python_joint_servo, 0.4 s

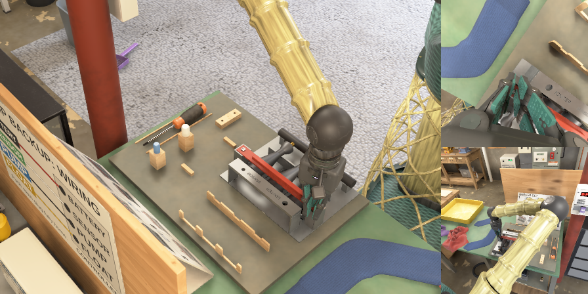R joints 119 43 50 113 103 64 57, 687 -188 97, 0 0 -100, 6 -100 -1, 9. Torso joints 612. Camera 1481 71 1108, -59 -37 -72, -54 84 1
arm.servo_j([2.071, 0.742, 0.873, 1.981, 1.791, 1.120, 0.996])
arm.gripper.move(0.009)
torso.move(0.612)

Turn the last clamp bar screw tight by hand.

arm.servo_j([2.046, 0.747, 0.906, 1.981, 1.779, 1.144, 0.507])
arm.gripper.move(0.024)
